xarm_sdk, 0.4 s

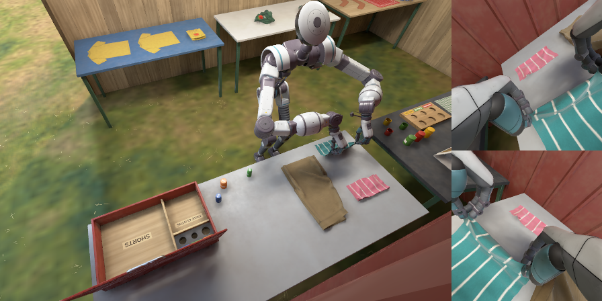R 648 8 103, -10 -1 -100, 98 17 -10, 0, tips 22 52 151, 31 70 154, 6 66 152. L 650 220 104, -10 1 -99, -99 4 10, 0, tips 22 -51 151, 30 -71 153, 6 -70 152. Base. Camera 1280 -1078 1369, -57 25 -78, 39 92 0
right.set_servo_cartesian([648.4, 7.9, 103.2, -174.4, -0.6, 100.0])
right.set_gripper_position(0)
right.move_thumb(22.0, 52.0, 151.5)
right.move_index(30.5, 69.6, 154.3)
right.move_middle(5.6, 66.0, 152.3)
left.set_servo_cartesian([650.3, 220.0, 103.8, 174.1, 0.1, -92.3])
left.set_gripper_position(0)
left.move_thumb(21.6, -51.5, 151.0)
left.move_index(30.3, -70.5, 153.5)
left.move_middle(5.8, -70.1, 152.2)
base.move(0.0, 0.0, 0.0)

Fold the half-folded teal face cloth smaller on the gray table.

right.set_servo_cartesian([684.8, 7.1, 96.0, -179.0, -0.3, 100.1])
right.move_thumb(23.5, 62.8, 147.5)
right.move_index(29.8, 59.6, 150.4)
right.move_middle(5.7, 65.2, 152.1)
left.set_servo_cartesian([686.6, 218.4, 95.1, 178.6, -0.1, -92.4])
left.move_thumb(23.0, -60.6, 148.1)
left.move_index(29.8, -62.4, 150.5)
left.move_middle(5.8, -70.3, 152.2)
base.move(-0.1, 0.0, 0.0)
